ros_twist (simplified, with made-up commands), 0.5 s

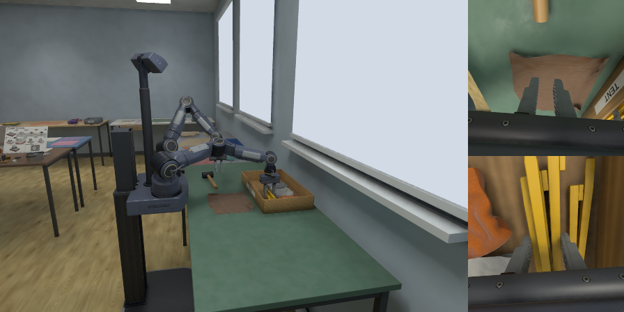R 652 -82 50, 0 0 -100, -100 2 0, 38. L 382 136 140, 0 -39 -92, 100 1 0, 20. Base. Camera 144 -1588 688, 19 95 -25, 98 -19 0

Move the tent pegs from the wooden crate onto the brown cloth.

right_twist: {linear: {x: -0.030, y: 0.004, z: 0.078}, angular: {x: 0.00, y: 0.00, z: 0.00}}
right_gripper: {position: 0.032}
left_twist: {linear: {x: 0.000, y: 0.000, z: 0.000}, angular: {x: 0.00, y: 0.00, z: 0.00}}
left_gripper: {position: 0.020}
cmd_vel: {linear: {x: 0.000, y: 0.000}, angular: {z: 0.000}}
